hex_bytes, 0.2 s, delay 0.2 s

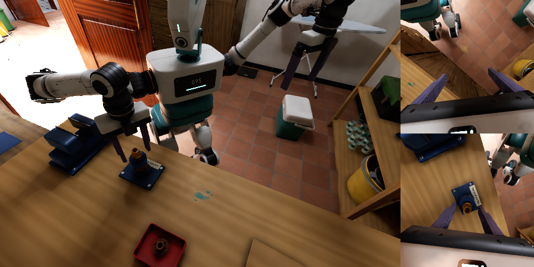R -187 482 362, 0 100 0, 81 0 58, 69. L 368 340 589, 0 100 0, 88 0 47, 128. Base. Camera 606, 3 73 68, 100 -4 0

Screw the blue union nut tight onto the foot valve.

8008008AE8058006FE73B800800800800800800000800800800
